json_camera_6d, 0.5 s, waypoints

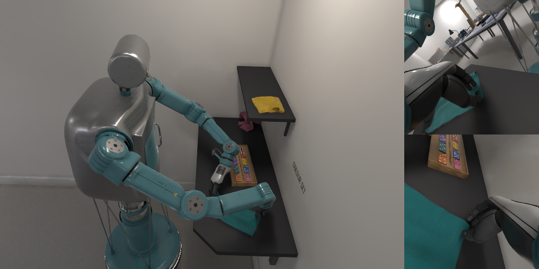R 252 347 1086, -13 86 50, 62 -32 71, 25, tips 15 27 125, 21 66 125, 4 67 125. L 58 273 1173, -12 89 44, 41 -36 84, 24, tips 15 -27 125, 21 -66 126, 4 -66 125. Base. Camera 961, 3 -79 -61
{"right": {"position": [0.252, 0.347, 1.086], "rotation": [-0.771, -0.407, 0.490, 0.623, -0.319, 0.715], "gripper": 0.025, "thumb": [0.015, 0.027, 0.125], "index": [0.021, 0.066, 0.125], "middle": [0.004, 0.067, 0.125]}, "left": {"position": [0.058, 0.273, 1.173], "rotation": [-0.903, -0.281, 0.326, 0.414, -0.356, 0.838], "gripper": 0.024, "thumb": [0.015, -0.027, 0.125], "index": [0.021, -0.066, 0.126], "middle": [0.004, -0.066, 0.125]}, "base": [0.000, 0.000, 0.000]}

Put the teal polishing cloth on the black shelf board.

{"right": {"position": [0.263, 0.333, 1.094], "rotation": [-0.771, -0.406, 0.490, 0.623, -0.320, 0.714], "gripper": 0.024, "thumb": [0.015, 0.027, 0.125], "index": [0.021, 0.066, 0.125], "middle": [0.004, 0.067, 0.126]}, "left": {"position": [0.066, 0.258, 1.181], "rotation": [-0.903, -0.281, 0.325, 0.412, -0.356, 0.838], "gripper": 0.024, "thumb": [0.015, -0.027, 0.124], "index": [0.021, -0.067, 0.125], "middle": [0.004, -0.066, 0.125]}, "base": [0.000, 0.000, 0.000]}
